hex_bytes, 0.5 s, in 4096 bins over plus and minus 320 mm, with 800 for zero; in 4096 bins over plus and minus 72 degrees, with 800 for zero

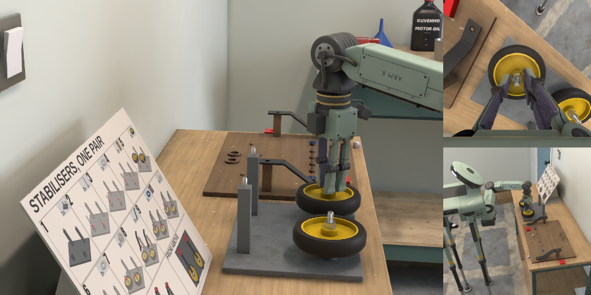R 207 461 1258, 0 100 0, 47 0 -88, 26. Base. Camera 551, 0 30 95, 100 0 0

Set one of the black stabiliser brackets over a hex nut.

827760701802800511A5A800800800
